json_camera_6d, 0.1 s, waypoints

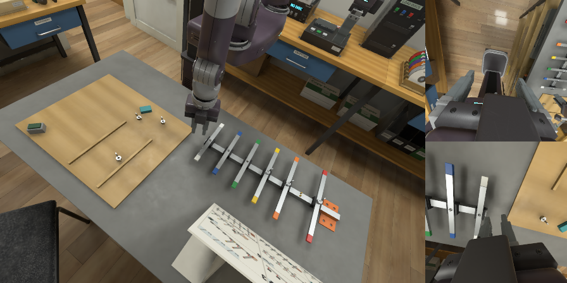R -43 -41 653, -15 57 81, -98 -18 -6, 23. L 428 -359 663, -16 56 81, -55 64 -54, 94. Base. Camera 593, 16 -56 -81
{"right": {"position": [-0.043, -0.041, 0.653], "rotation": [-0.110, 0.804, -0.584, -0.982, -0.178, -0.061], "gripper": 0.023}, "left": {"position": [0.428, -0.359, 0.663], "rotation": [0.822, 0.531, -0.204, -0.546, 0.638, -0.543], "gripper": 0.094}, "base": [0.000, 0.000, 0.000]}

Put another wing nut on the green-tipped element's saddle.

{"right": {"position": [-0.113, -0.080, 0.667], "rotation": [0.192, 0.824, -0.532, -0.968, 0.071, -0.239], "gripper": 0.023}, "left": {"position": [0.428, -0.359, 0.664], "rotation": [0.823, 0.530, -0.205, -0.546, 0.637, -0.544], "gripper": 0.094}, "base": [0.001, 0.000, 0.000]}
